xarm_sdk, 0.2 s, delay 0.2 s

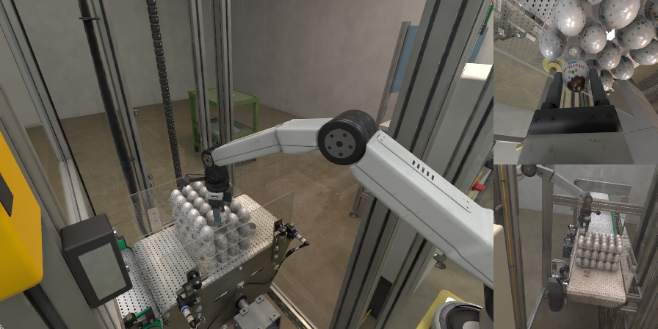R 686 144 225, 1 0 -100, 71 -70 1, 41. Camera 182 425 703, 69 -53 -48, -61 -79 0
arm.set_servo_cartesian([685.6, 143.6, 224.7, 179.6, -0.4, 45.2])
arm.set_gripper_position(512)

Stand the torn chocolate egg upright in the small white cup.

arm.set_servo_cartesian([685.4, 143.5, 254.2, 179.6, -0.3, 45.2])
arm.set_gripper_position(497)
